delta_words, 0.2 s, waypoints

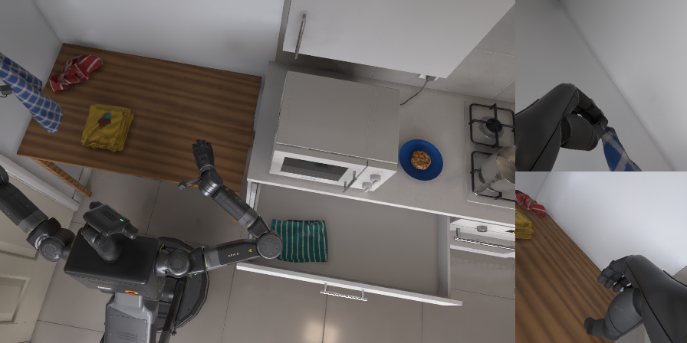R -169 1420 573, -11 91 40, -25 -42 87, 57, tips 15 11 124, 21 83 125, 4 83 125, -13 83 122, -27 85 109. L -829 1017 778, -16 48 86, 10 88 -47, 0, tips 15 -51 119, 17 -57 125, 3 -53 124, -12 -49 122, -27 -52 109. Base. Camera 2441, 5 94 34, 100 -5 0

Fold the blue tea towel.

R right 0 tipaway 0 open 1t500500500i500500500m500500500r500500500l500500500 L right 15 up 31 near 7 tipaway 5 cw 2 tipleft 1t505478487i503521491m502506497r500500500l500500500 B500500500
